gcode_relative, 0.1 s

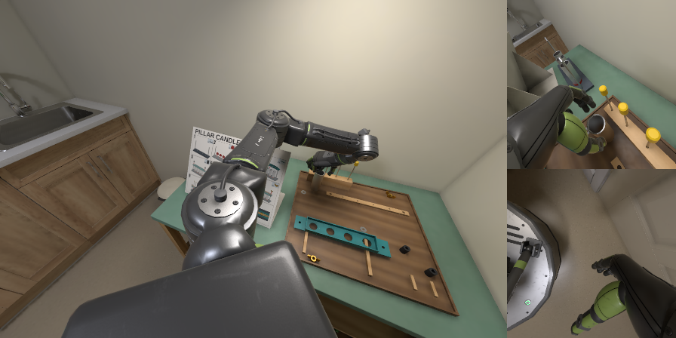R 123 -332 437, -71 23 -67, 61 -28 -74, 96, tips 15 -12 123, 21 106 124, 4 106 125, -13 107 122, -28 104 102. L 476 505 944, 19 14 -97, 61 -79 0, 55, tips 15 -11 124, 24 -82 126, 6 -81 125, -10 -40 66, -21 -40 59. Base. Head 73 42. Camera 46 81 1425, 22 71 -67, 96 -29 0

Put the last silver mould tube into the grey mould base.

T2 G91 G1 X0.4 Y-0.2 Z-5.6 A0.0 B0.0 C0.0 S47.9
T2 M100 (thumb) 0.0 -1.5 0.0
T2 M100 (index) 0.0 3.1 0.0
T2 M100 (middle) 0.0 2.6 0.0
